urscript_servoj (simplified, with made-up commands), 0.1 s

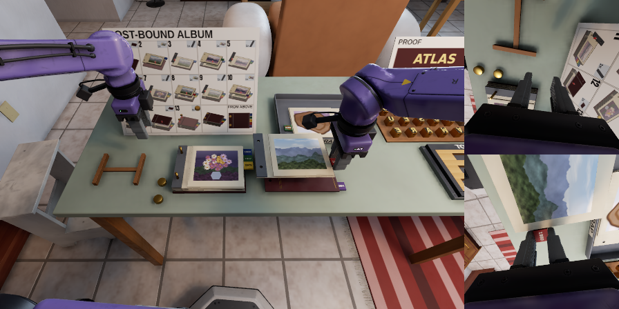R joints 146 34 30 112 101 77 -70, 466 -235 86, 1 -12 -99, 100 7 0, 23. L joints 140 39 31 98 -31 -80 -31, 524 271 101, 1 0 -100, 100 7 1, 35. Torso joints 658. Base. Head 4 53. Camera 124 5 545, 60 4 -80, 7 -100 0
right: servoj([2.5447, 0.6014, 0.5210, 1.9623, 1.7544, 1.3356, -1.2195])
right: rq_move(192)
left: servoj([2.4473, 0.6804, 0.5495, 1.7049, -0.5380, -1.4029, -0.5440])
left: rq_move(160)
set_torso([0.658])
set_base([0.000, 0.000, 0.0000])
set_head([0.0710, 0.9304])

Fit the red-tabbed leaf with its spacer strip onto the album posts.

right: servoj([2.5067, 0.5274, 0.5927, 1.9546, 1.7949, 1.3196, -1.1443])
right: rq_move(219)
left: servoj([2.4459, 0.6806, 0.5493, 1.7057, -0.5396, -1.4007, -0.5443])
set_base([0.000, 0.000, 0.0001])
set_head([0.0715, 0.9291])
